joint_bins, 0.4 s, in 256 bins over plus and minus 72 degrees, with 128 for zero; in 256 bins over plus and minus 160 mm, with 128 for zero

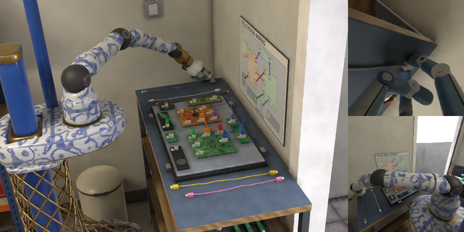R joints -56 78 -37 53 6 25 52, 697 391 12, 66 -2 -75, 75 -2 66, 22, tips 0 28 102, 13 6 149, -13 7 150. Torso joints 590. Base. Camera 105 -1732 1053, 16 86 -49, 97 -22 -6

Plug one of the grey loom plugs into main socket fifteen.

128 127 128 129 128 128 127 12 128 128 128 128 128 128 128 128 128 128 128 128 128
